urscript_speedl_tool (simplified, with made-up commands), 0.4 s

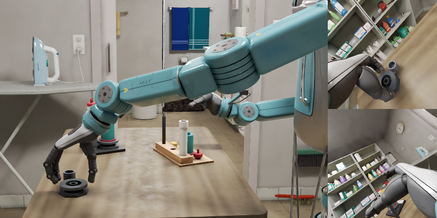R 52 245 1418, -78 -8 -62, -56 -37 75, 96, tips 15 -12 123, 21 106 124, 4 106 125. L -212 382 1071, 0 100 0, 100 0 -7, 67, tips 15 -6 124, 21 -87 125, 4 -89 125. Base. Camera 1136, 0 20 98, 100 0 0

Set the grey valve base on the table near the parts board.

right: speedl(in_tool([0.000, 0.000, 0.000, 0.00, 0.00, 0.00]), a=5)
right: rq_move(0)
right: set_thumb([0.000, 0.000, 0.000])
right: set_index([0.000, 0.000, 0.000])
right: set_middle([0.000, 0.000, 0.000])
left: speedl(in_tool([0.001, 0.000, 0.028, 0.00, 0.00, 0.00]), a=5)
left: rq_move(102)
left: set_thumb([-0.002, 0.000, 0.000])
left: set_index([0.000, 0.001, 0.000])
left: set_middle([0.000, 0.015, 0.000])
set_base([0.000, 0.000, 0.000])
